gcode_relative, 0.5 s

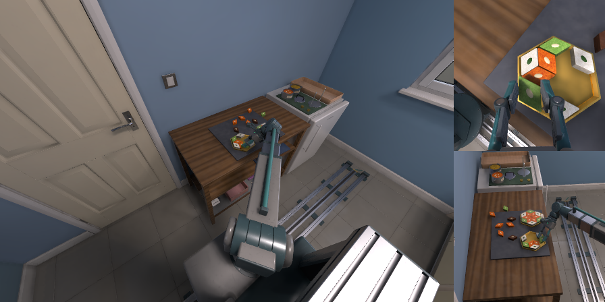R 538 -380 902, 49 38 -78, 61 -79 0, 35. Base. Camera 20 126 1629, 55 -37 -75, -56 -83 0

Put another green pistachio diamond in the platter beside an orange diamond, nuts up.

G91 G1 X-0.5 Y0.4 Z-17.7 A0.0 B0.0 C0.0 S34.1
